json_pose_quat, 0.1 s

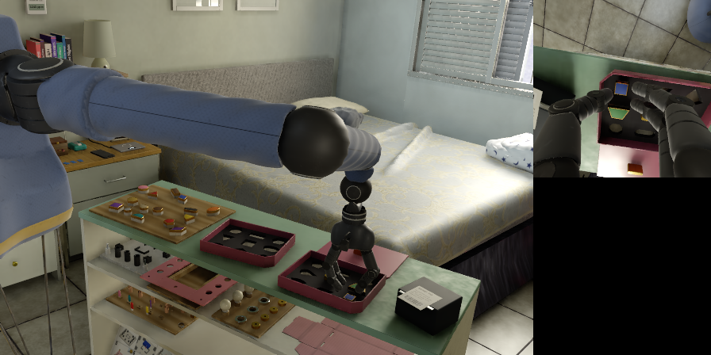R 552 -741 71, 0 -5 -100, -7 100 -5, 30, tips 0 -27 177, 15 25 178, -15 26 179. Base. Camera -597 -1172 798, 80 49 -35, 53 -84 5
{"arm": {"position": [0.552, -0.741, 0.071], "rotation": [0.003, 0.036, -0.999, 0.024], "gripper": 0.030, "thumb": [0.000, -0.027, 0.177], "index": [0.015, 0.025, 0.178], "middle": [-0.015, 0.026, 0.179]}, "base": [0.000, 0.000, 0.000]}

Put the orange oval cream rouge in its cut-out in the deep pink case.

{"arm": {"position": [0.556, -0.733, 0.073], "gripper": 0.034, "thumb": [0.000, -0.030, 0.177], "index": [0.015, 0.028, 0.178], "middle": [-0.015, 0.029, 0.179]}}
